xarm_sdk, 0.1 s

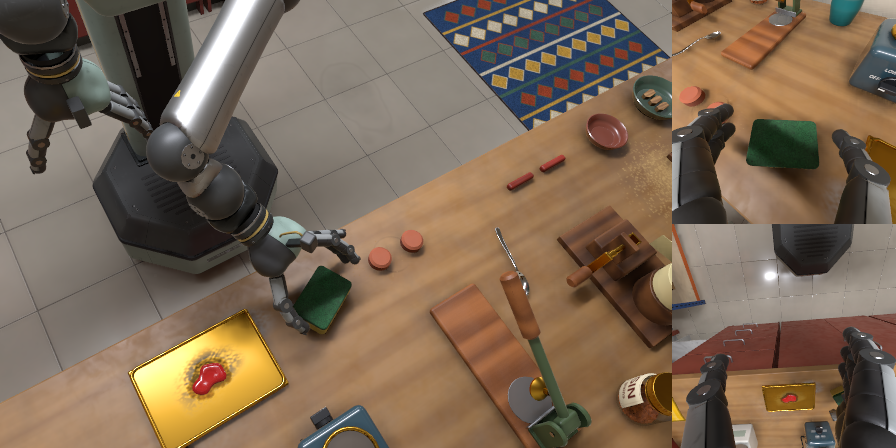R 429 -227 213, 0 0 -100, 0 100 0, 126, tips 0 -75 145, 23 74 147, 0 74 147, -23 74 147. L 730 -22 65, 64 41 -65, 48 -88 -7, 113, tips 0 67 145, 23 -64 146, 0 -64 146, -23 -102 130. Camera 943 -241 849, -34 34 -88, 53 84 12
right.set_servo_cartesian([429.4, -227.1, 212.6, 179.9, -0.1, 180.0])
right.set_gripper_position(850)
right.move_thumb(0.0, -75.3, 145.1)
right.move_index(23.0, 73.6, 146.7)
right.move_middle(0.0, 73.6, 146.7)
right.move_ring(-23.0, 73.6, 146.7)
left.set_servo_cartesian([730.4, -21.8, 65.3, -173.5, -49.4, 23.7])
left.set_gripper_position(763)
left.move_thumb(0.0, 66.5, 145.0)
left.move_index(23.0, -64.3, 146.4)
left.move_middle(0.0, -64.3, 146.4)
left.move_ring(-23.0, -101.8, 129.9)

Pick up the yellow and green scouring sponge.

left.set_servo_cartesian([727.3, -20.7, 37.2, -174.0, -49.6, 23.6])
left.set_gripper_position(643)
left.move_thumb(0.0, 57.5, 145.0)
left.move_index(23.0, -53.3, 146.4)
left.move_middle(0.0, -53.3, 146.4)
left.move_ring(-23.0, -102.7, 128.8)
